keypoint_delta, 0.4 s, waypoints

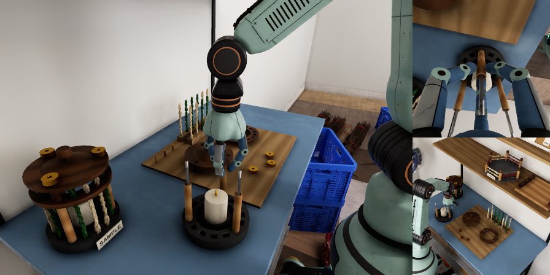R 40 337 488, 0 100 0, 67 0 -74, 18, tips 0 -18 147, 15 8 146, -14 8 146. Base. Camera 1258, 0 47 88, 100 0 0

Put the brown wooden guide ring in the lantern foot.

R499495501497500504507499492t500498500i504503501m495503500 B500500500
